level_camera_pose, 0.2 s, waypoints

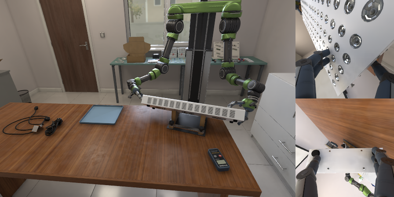R -43 573 1094, 59 49 -64, 25 64 72, 126, tips 0 -71 147, 12 74 146, -12 75 147. L 528 560 862, -88 38 -29, 48 75 -47, 96, tips 0 68 143, 12 -44 147, -12 -45 148. Base. Camera 704, -1 45 89, 100 3 0
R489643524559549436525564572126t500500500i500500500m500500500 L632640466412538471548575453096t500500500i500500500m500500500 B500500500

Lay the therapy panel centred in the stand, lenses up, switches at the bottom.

R491642523559547435522568570126t500479489i500501500m500497501 L630639466413540470550573454080t500461502i500508500m500508500
